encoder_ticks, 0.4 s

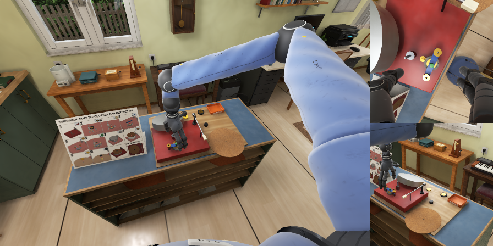R joints 97 22 -111 110 -71 -1 -31, 664 -17 1015, 0 -1 -100, -88 -48 0, 131, tips 0 -78 177, 15 76 178, -15 75 178. Torso joints 862. Base. Head -7 46. Camera 138 -14 1679, 69 -8 -72, -12 -99 0
3148,2296,789,3303,1236,2040,1690,131,0,-78,177,15,76,178,-15,75,178,862,0,0,2048,1971,2569

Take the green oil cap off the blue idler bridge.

3148,2293,775,3300,1250,2037,1688,103,0,-66,177,15,58,178,-15,57,178,862,0,0,2048,1971,2569
